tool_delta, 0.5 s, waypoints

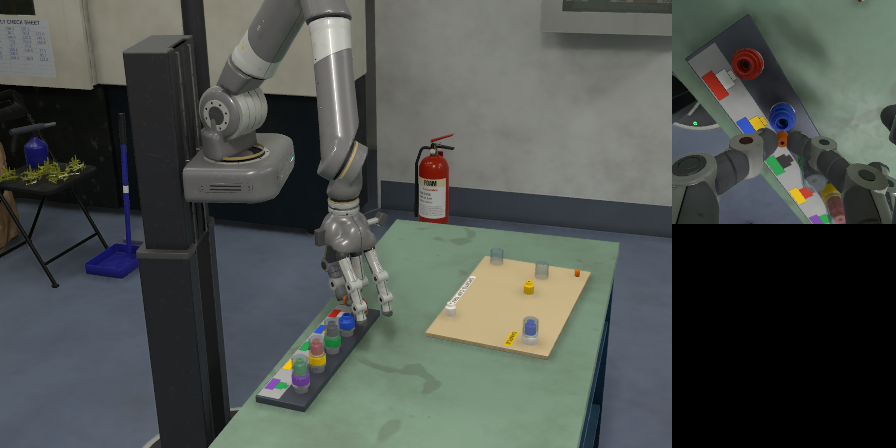R -4 793 1615, 0 100 0, 56 0 -83, 6, tips 0 -18 175, 30 94 176, 0 12 177, -30 95 177. Base. Camera 1718, -1 37 93, 100 3 0

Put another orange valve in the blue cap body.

R501499508498500500494t500512496i500501500m500483493r500500500 B500500500
